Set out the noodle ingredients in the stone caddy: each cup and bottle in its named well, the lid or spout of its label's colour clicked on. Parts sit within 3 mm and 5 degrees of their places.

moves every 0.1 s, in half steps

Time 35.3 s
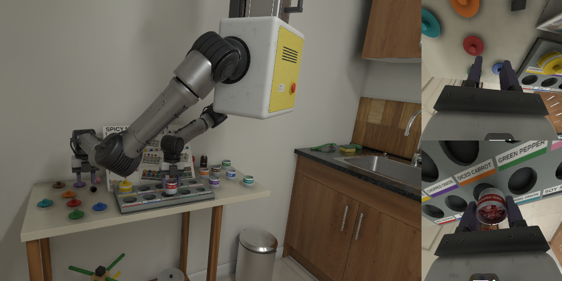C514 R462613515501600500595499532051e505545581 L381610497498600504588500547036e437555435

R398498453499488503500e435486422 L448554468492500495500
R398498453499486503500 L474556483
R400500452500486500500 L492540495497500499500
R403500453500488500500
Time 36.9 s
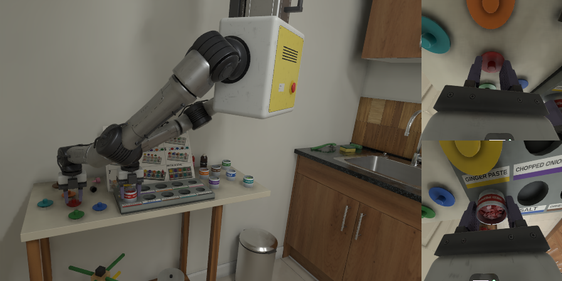C514 R427618498500600500588500547051e487541543 L374625493500600500588500547036e434551446

R500516500500500500511 L500512500500500500500
hold
hold
L502502499
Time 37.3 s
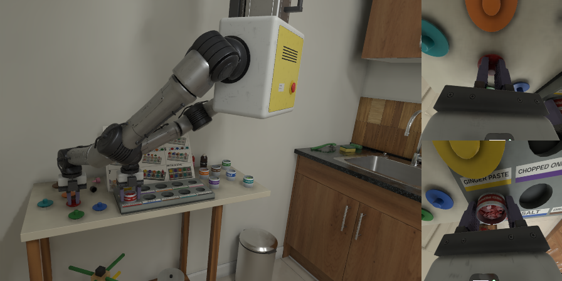C514 R427621498500600500588500547051e488542542 L373627493500600500588500547016e434551447

hold
hold
hold
hold
R503470501e490486527 L507470500
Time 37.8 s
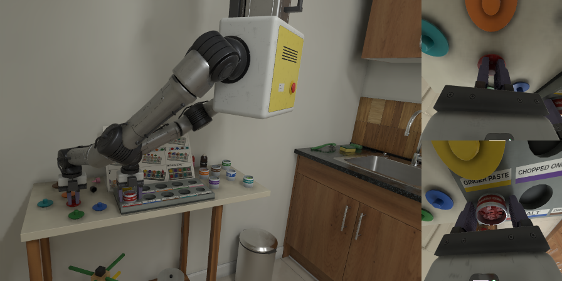C514 R427621498500600500588500547062e488542542 L373627493500600500588500547014e434551447

R508440505500500500506 L519440500
R530430527 L543422505
R556444548 L572430508
R581468566e536496616 L599452511
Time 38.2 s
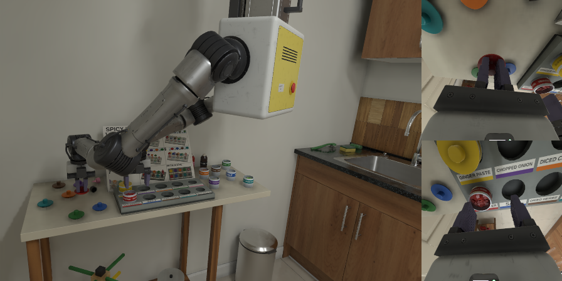C514 R434608505499600500588501547068e488538558 L384612494499600500588500547014e437555435

R587488569e545500608 L611474511
R588498571e553502601 L616488511
R589502573e560504594 L617496512
R592502573e565500590 L619500513
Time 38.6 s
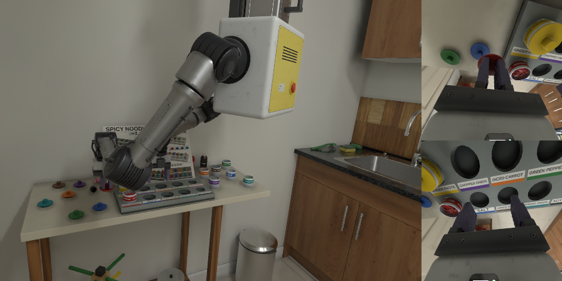C514 R452607519499600500588501547068e499538580 L408610496500600500588500547014e447561426

R588502571e568496583 L614502512
R588500571502500499500e570492579 L598502509
R588500571e573490576 L577500508
R587500572e577488571 L543500505
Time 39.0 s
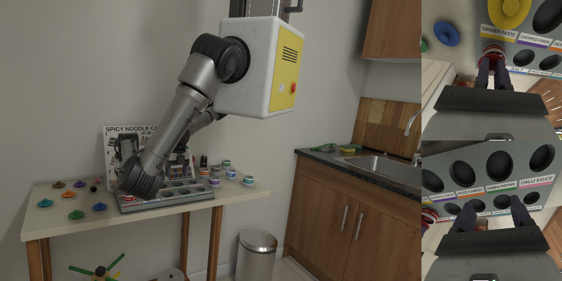C514 R471607534499600500588500547068e513537597 L426610498500600500588500547014e456566422

R586500570e582484568 L515500502
R586500570e586480563
R587500572e588476559
R589502573e591472555
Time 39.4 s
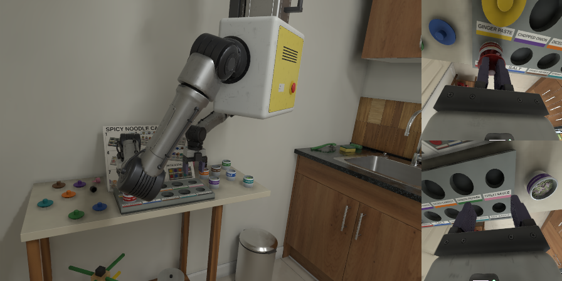C514 R488607549499600500588500547068e530533610 L427610499500600500588500547014e457567422

R588502571e594468549
R586500570e597466542
R586500570e599462537
R588500571e600458532
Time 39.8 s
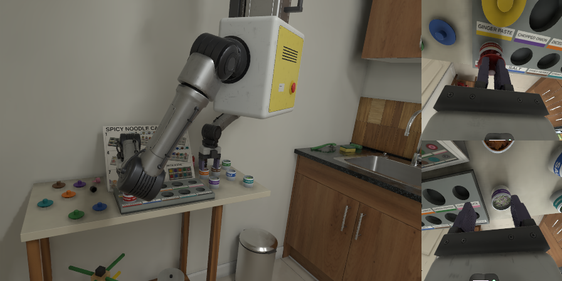C514 R506607564500600500588500547068e550526619 L427610499500600500588500547014e457567422

R588500571e600454527
R587500572e600452520
R587502572e599450514
R587500569e596448506
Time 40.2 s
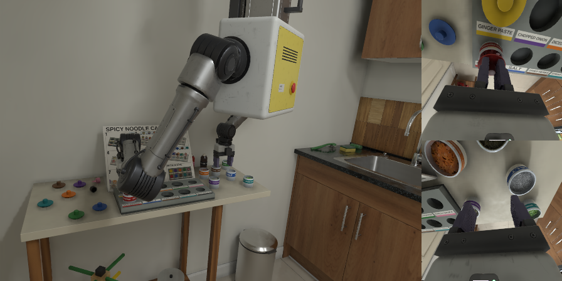C514 R524608579500600500588500547068e571516624 L427610498500600500588500547014e457567422

R583506565e586452500
R558524547
R531542526
R508534509
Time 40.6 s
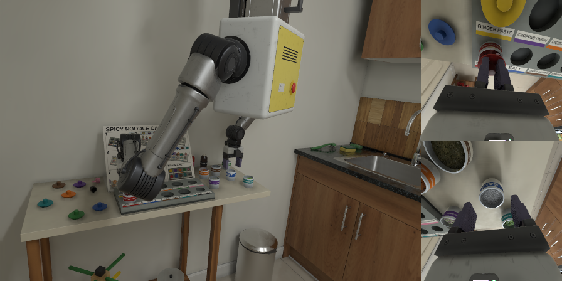C514 R534613587500600500588500547068e583511624 L427610498500600500588500547014e457567422

R501514502
hold
hold
R497514499 L497508499
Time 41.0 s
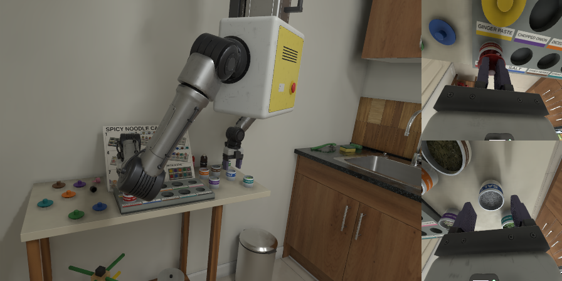C514 R535614587500600500588500547068e582512624 L427610499500600500588500547014e457567422

R497530502 L497516499
R498540501 L499524498
R499540498500500500480 L500526500
R502528499 L500526500
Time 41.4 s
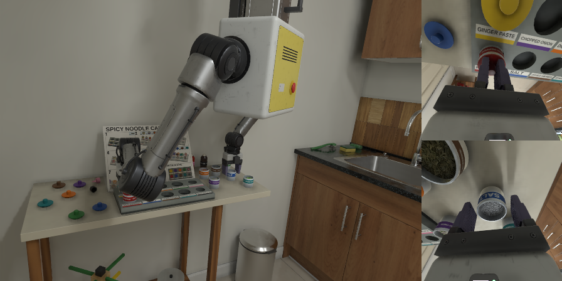C514 R534622587500600500588500547068e579516623 L427614498500600500588500547014e457567423

R500516500 L500524500
hold
hold
L500512500
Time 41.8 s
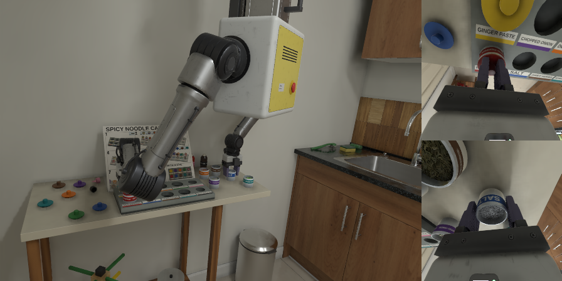C514 R534623587500600500588500547052e578517622 L427614498500600500588500547014e458567423

L500500500
L500492500
R500498500500500500496 L500488500
L499488498
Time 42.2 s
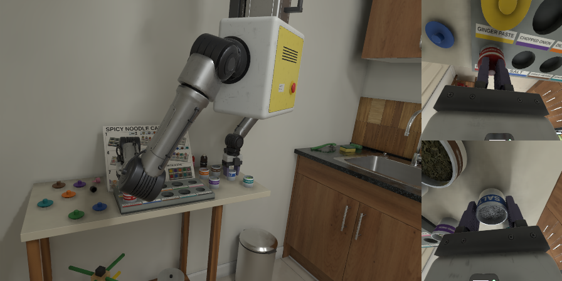C514 R534623587500600500588500547052e578518623 L427613499500600500588500547014e457567423

hold
L500498500
hold
R498494501
R494470497 L500506500
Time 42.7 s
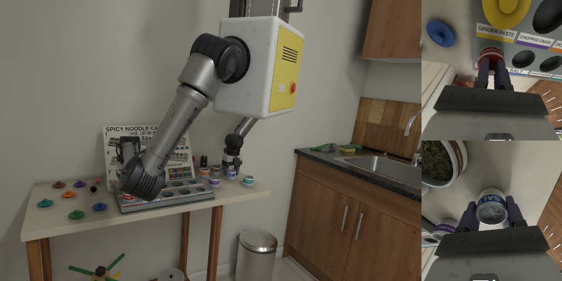C514 R534623587500600500588500547052e578517623 L427613498500600500588500547014e457567422

R486442488 L500512500500500500522
R466430469e489480509 L500512500
R443436450e458498508 L500504500
R423456436
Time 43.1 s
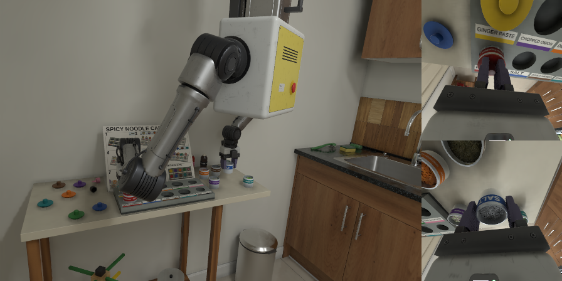C514 R528610582500600500588500547052e576514624 L427614498500600500588500547018e457567423

R418476428
R416492424
R413498424e394550479 L496496498
R412500426e393544473 L483478494
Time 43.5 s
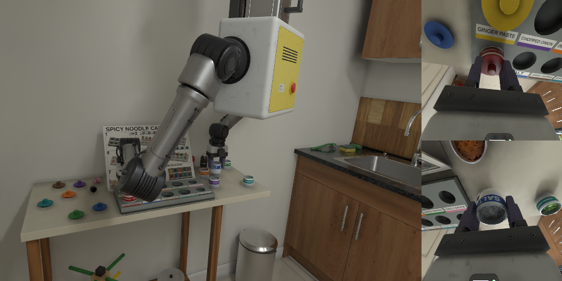C514 R513607568500600500588500547052e558523622 L427614498500600500588500547036e457567422

R412500426e395540467 L461462488
R414500425e399540460 L431466478
R414500425e403538453 L407486469
R414500425e404532448 L401514463
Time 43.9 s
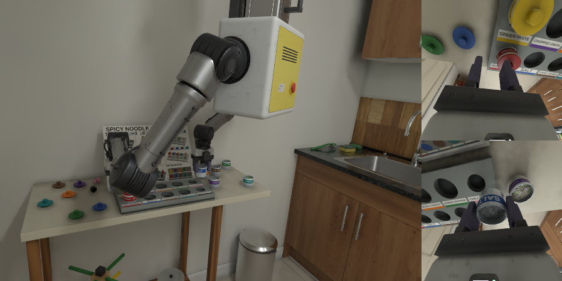C514 R493607551500600500588500547052e536532613 L414609494500600500588500547036e451563421

R414500425 L410538470
R415500427 L441556479
R415500427 L471558490
R417500426e417516431 L492540498
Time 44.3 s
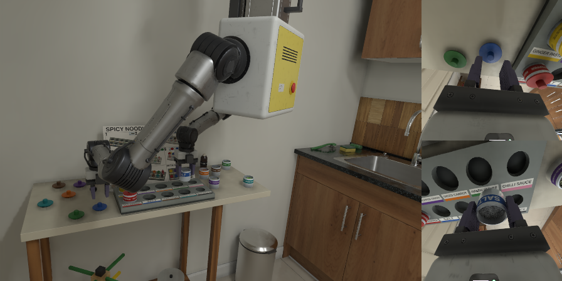C514 R475607535500600500588500547052e519537601 L401618489500600500588500547036e447561423

R414500425e417510426
R412498426e424508422 L500502500
R414498425e431506418
R416502424e435504413
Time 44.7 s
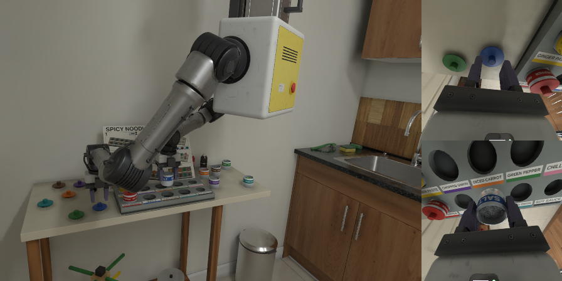C514 R458607520500600500588500547052e503539584 L400620489500600500588500547036e448562423

R419510430e443506411
R436526447e461510423
R461538465e480514442
R485530486 L501500502
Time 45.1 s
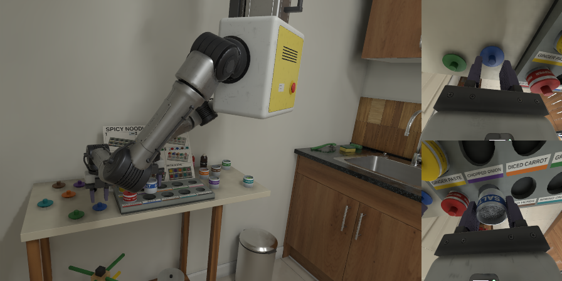C514 R444612508500600500588500547052e494541568 L400620489500600500588500547036e448562423

R495512496
hold
hold
R502510499 L500512500498500501500
